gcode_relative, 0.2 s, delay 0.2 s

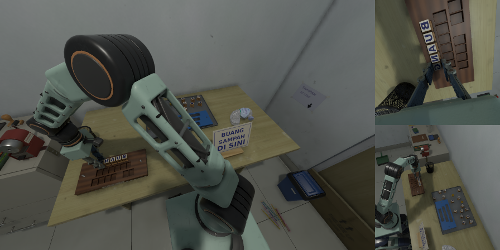R 347 432 51, 0 -1 -100, -100 -1 0, 28. Base. Camera -5 114 603, 63 -18 -76, -28 -96 0

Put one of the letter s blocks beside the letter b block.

G91 G1 X0.6 Y0.7 Z7.6 A0.0 B0.0 C0.0 S28.2
